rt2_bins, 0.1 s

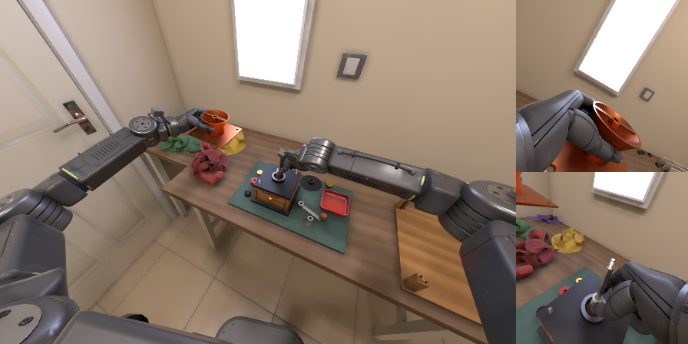R 575 15 154, 0 43 -90, 100 1 0, 5, tips 13 26 104, 13 50 105, 6 37 55, -8 34 50, -18 33 44. L 626 251 291, 15 -96 -23, -98 -12 -15, 63, tips 11 1 105, 17 -82 106, 3 -68 106, -10 -72 102, -24 -87 86. Base. Camera 135 16 574, 70 12 -70, 18 -98 0

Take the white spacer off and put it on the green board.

0 128 128 132 128 128 128 255 128 128 128 128 128 128 128 128 127 128 128 128 128 128 128 128 128 128 128 128 128 102 128 128 128 128 128 128 128 128 128 128 128 128 128 128 128 128 128 128
